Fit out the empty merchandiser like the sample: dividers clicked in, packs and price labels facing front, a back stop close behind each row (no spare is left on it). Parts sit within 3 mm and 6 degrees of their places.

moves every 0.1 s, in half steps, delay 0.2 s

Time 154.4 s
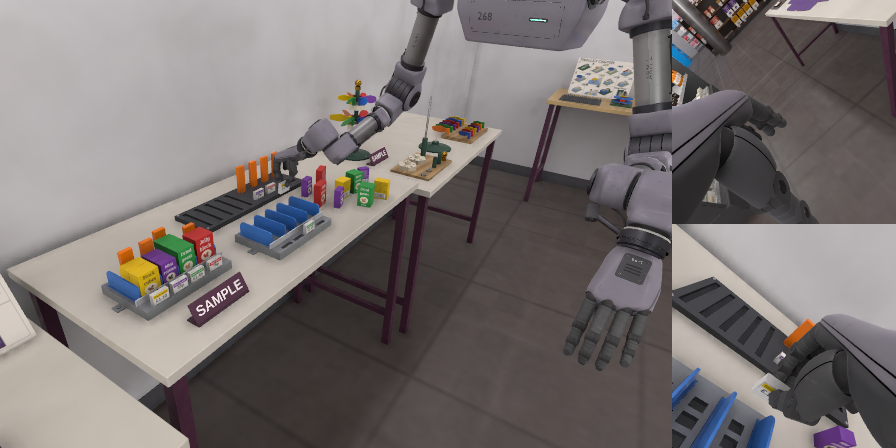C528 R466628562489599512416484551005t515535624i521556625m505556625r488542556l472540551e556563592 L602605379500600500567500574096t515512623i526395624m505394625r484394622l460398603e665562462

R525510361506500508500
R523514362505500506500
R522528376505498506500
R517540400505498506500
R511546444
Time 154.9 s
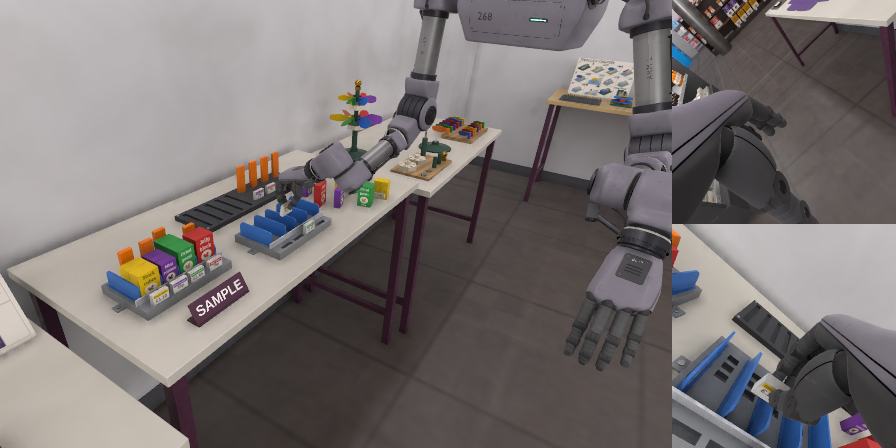C528 R472630526483597518417476550005t515535624i521556625m505556625r488542556l472540551e561568557 L602605378500600500567500574096t515512623i526395624m505394625r484394622l460398603e665562462

R504542482
R500540503
R500534503
R500520500
hold
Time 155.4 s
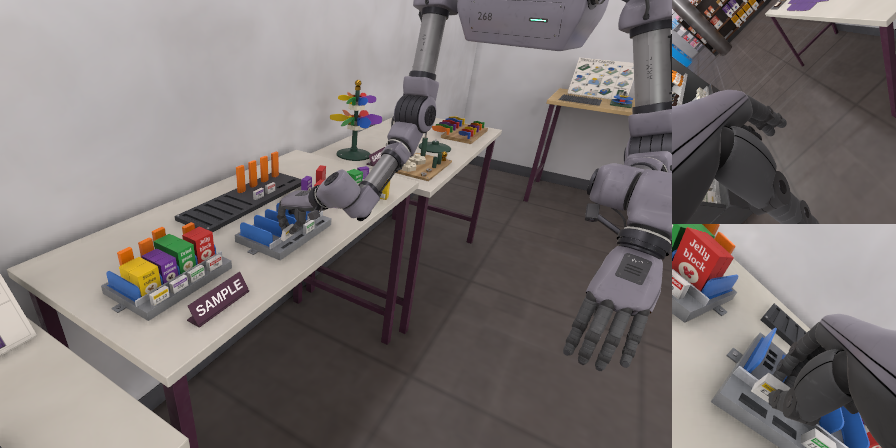C528 R474639512480596521417472548005t515535624i521556625m505556625r488542556l472540551e556565542 L602605378500600500567500574096t515512623i526395624m505394625r484394622l460398603e665562462

hold
R498506504499498496500
R497512502500498493500
R497512502
R497510500
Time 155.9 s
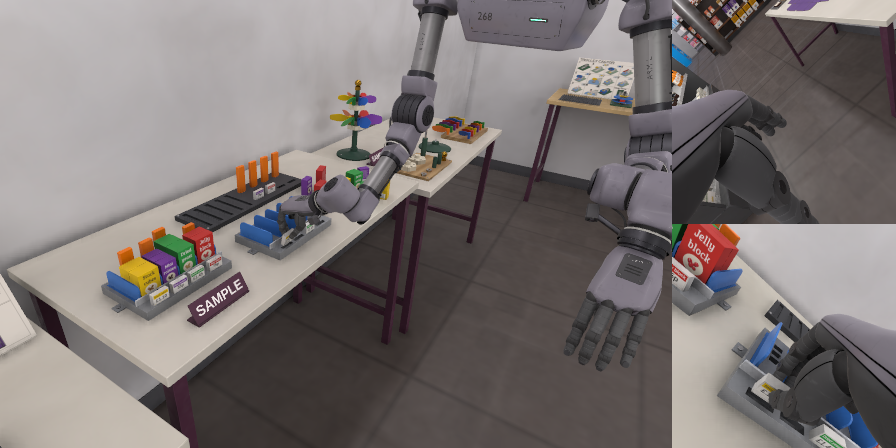C528 R474643513481596520416473548005t515535624i521556625m505556625r488542556l472540551e554565542 L602605378500600500567500574096t515512623i526395624m505394625r484394622l460398603e665562462

R499506498
R496502495498500501500
R500502497494500505500
R504504502488500507500
R507504502488500501500
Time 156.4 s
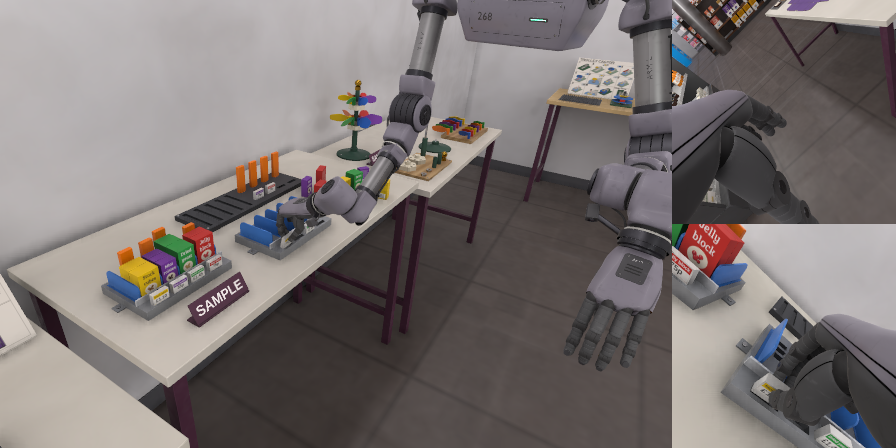C528 R473646512482596520416475548005t515535624i521556625m505556625r488542556l472540551e553564541 L602605378500600500567500574096t515512623i526395624m505394625r484394622l460398603e665562462

R503502500491500494500
R495502504489500486500
R490504507485500476500
R490504507485500476500
R491504504490500483500
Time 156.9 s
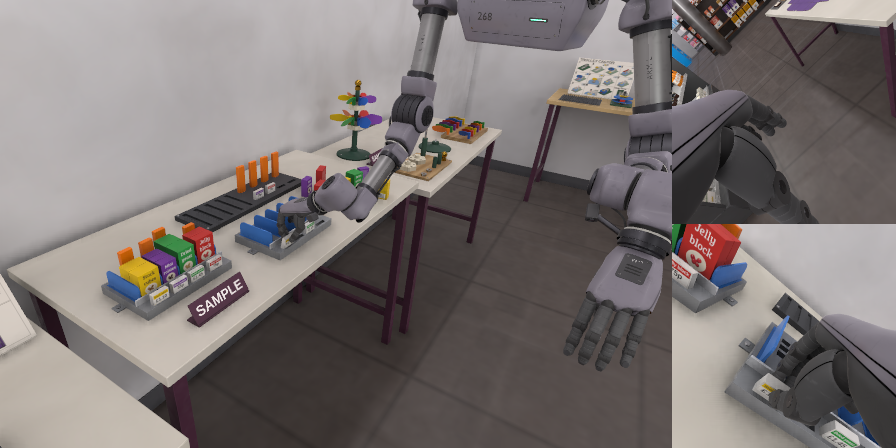C528 R474646513483598512416479550005t515535624i521556625m505556625r488542556l472540551e555566545 L602605378500600500567500574096t515512623i526395624m505394625r484394622l460398603e665562462

R497508502494500489500
R497508500
hold
hold
hold
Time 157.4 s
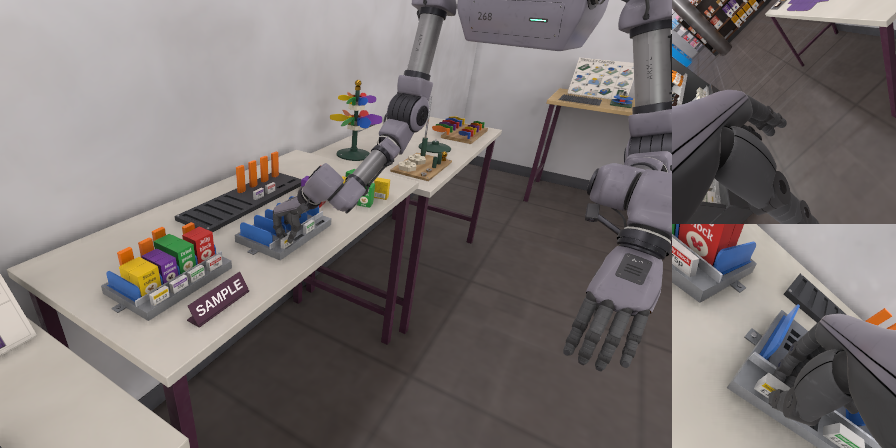C528 R472648514498600502414497551005t515536624i521556625m505556625r488542556l472540551e552566547 L602605378500600500567500574096t515512623i526395624m505394625r484394622l460398603e665562462

Rt502513496i499493498m500494498
Rt500499500i500499500m500499500
Ri500501500m500501500
hold
Rt500500499i500501500m500501500
Rt500499500i500501500m500501500
Rt500495500i501505500m500505500
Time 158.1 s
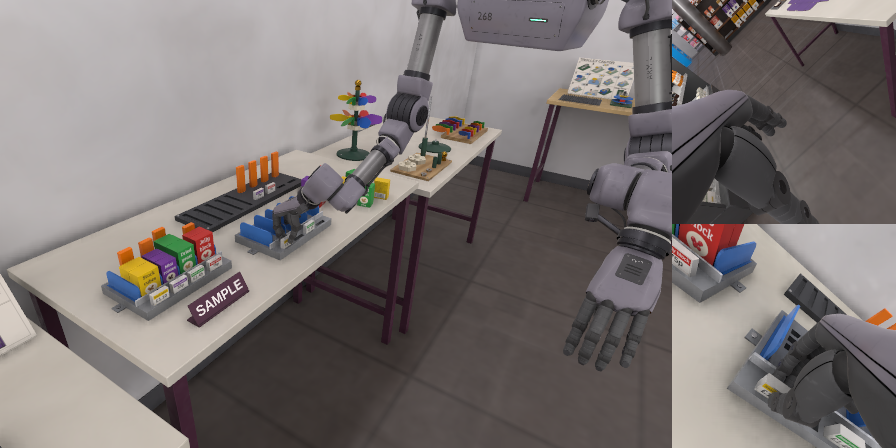C528 R472648514498600502414497551009t515533624i521557626m505557625r488542556l472540551e552566547 L602605378500600500567500574096t515512623i526395624m505394625r484394622l460398603e665562462

Rt500495500i501507499m500508499r500499505l500499504
Rt500497501i500505500m500509500l501498505
Rt500500501m500508500r500500506l500498506
R500484503i500503501m500507502r500499505l500499505
R497454502m500507502r500499505
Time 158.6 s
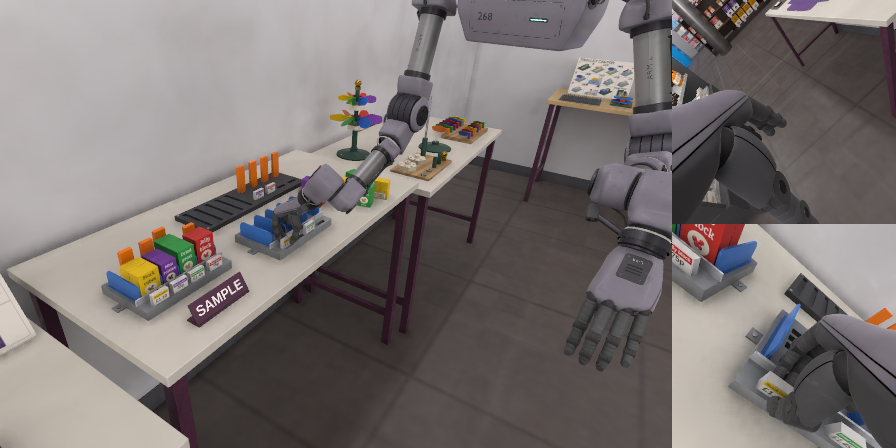C528 R473648513498600502414497551017t515529624i522562625m505561624r488541558l473539553e552566547 L602605378500600500567500574096t515512623i526395624m505394625r484394622l460398603e665562462

R493430518i500501500m500501501
R488424547m500497500l500500501
R479436581i500499500m500496500
R472454606m500497500
R468472617500502500500
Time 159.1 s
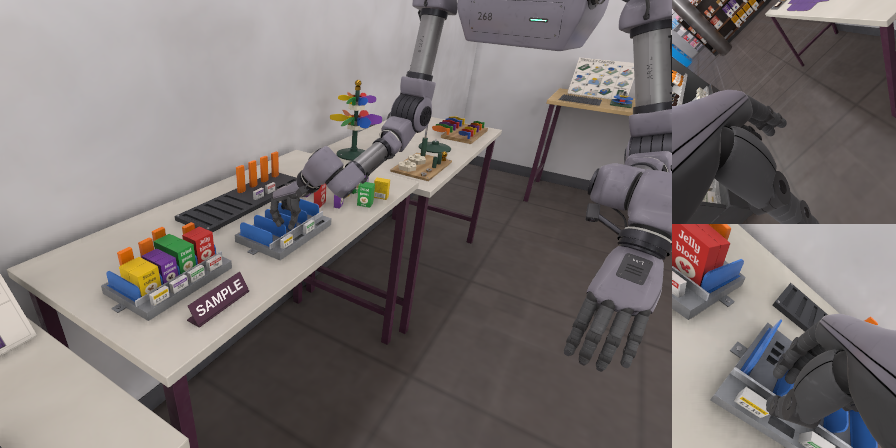C528 R472638516498600502414497551022t515529625i522565625m505568625r489540566l473538559e556567554 L602605378500600500567500574096t515512623i526395624m505394625r484394622l460398603e665562462

R467486623499502498500
R468494620
R467500625
R469504621500502500500
R467508623
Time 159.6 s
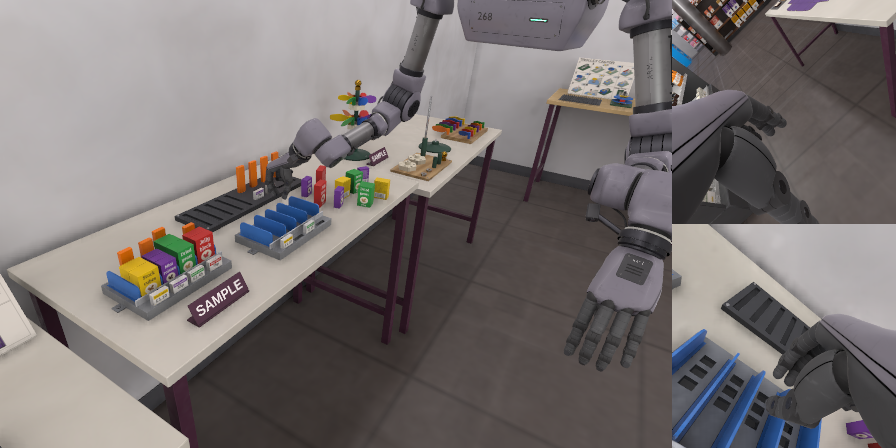C528 R464628545499600501414498552019t515530625i522564626m505564625r489540566l473538560e551565582 L602605378500600500567500574096t515512623i526395624m505394625r484394622l460398603e665562462

R466512624499502498500
R466516624
R468520620
R471526617500502500500
R472534609
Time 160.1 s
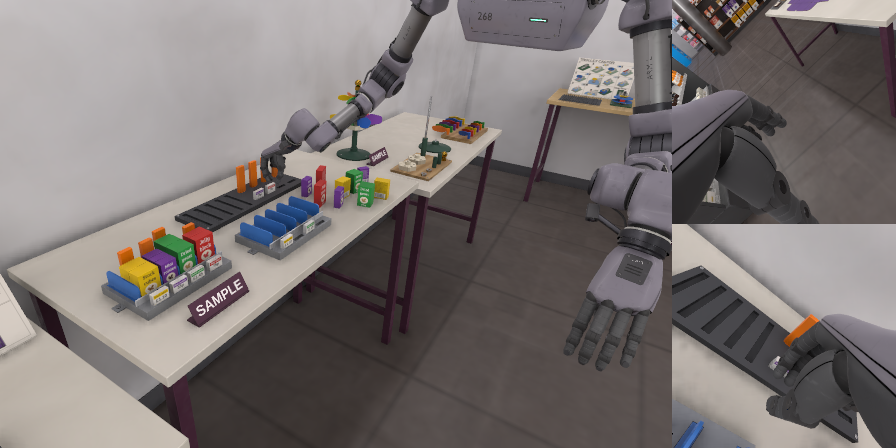C528 R455631581500600500415500553019t515530625i522564626m505564625r489540566l473538560e542553607 L602605378500600500567500574096t515512623i526395624m505394625r484394622l460398603e665562462

R474544595
R483548568
R494548532
R499542506
R499540496
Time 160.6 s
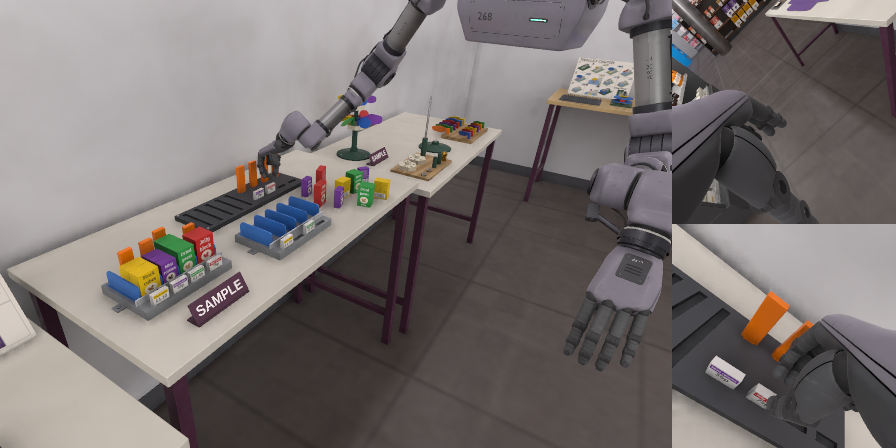C528 R448640606500600500415500553019t515530625i522564626m505564625r489540566l473538560e536548611 L602605378500600500567500574096t515512623i526395624m505394625r484394622l460398603e665562462

R500528497
R502514499
R502504499
hold
hold
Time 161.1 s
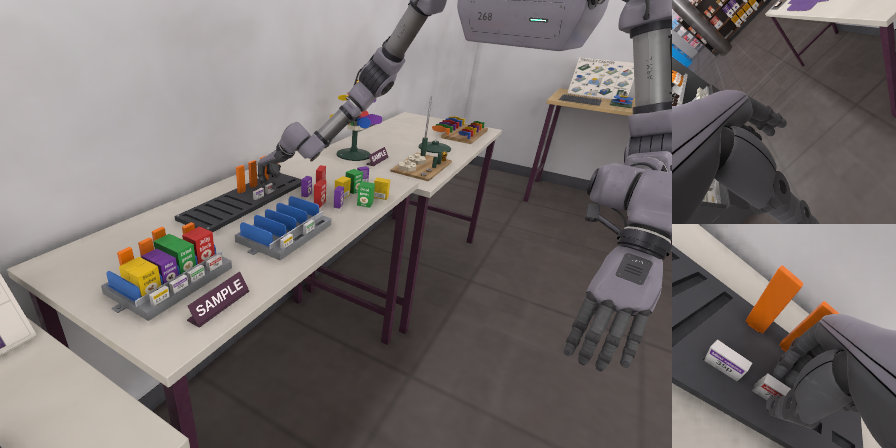C528 R448649608500600500415500553019t515530625i522564626m505564625r489540566l473538560e535553602 L602605378500600500567500574096t515512623i526395624m505394625r484394622l460398603e665562462

hold
Rt500503500i500498500m500499500
Rt500506500i499494500m500495500
Rt500506500
Rt500506500i499494500m500495500
Rt500506500i499494500m500495500
